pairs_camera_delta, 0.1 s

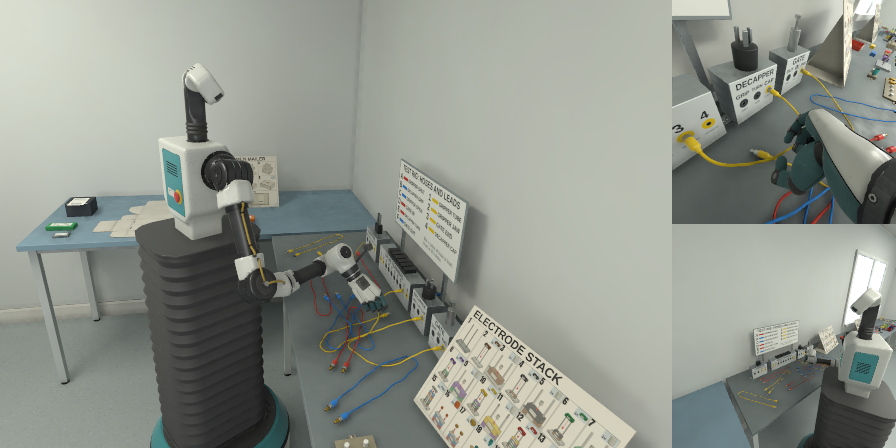R 144 283 1468, 33 77 55, 54 33 -78, 12, tips 17 28 106, 18 66 108, 7 43 74, -10 41 65, -21 39 60. Base. Camera 846, 4 -93 -37

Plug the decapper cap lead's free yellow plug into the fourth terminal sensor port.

position x=+0 y=+10 z=+8 rotation rx=+0.0 ry=-0.2 rz=+0.0 grip=+1 thumb thumb_x=+0 thumb_y=+0 thumb_z=+0 index index_x=+0 index_y=+0 index_z=+0 middle middle_x=+0 middle_y=+0 middle_z=-1 ring ring_x=+0 ring_y=-1 ring_z=+1 little little_x=+0 little_y=+0 little_z=-1 | base forward=+0 left=+0 turn_left=+0.0
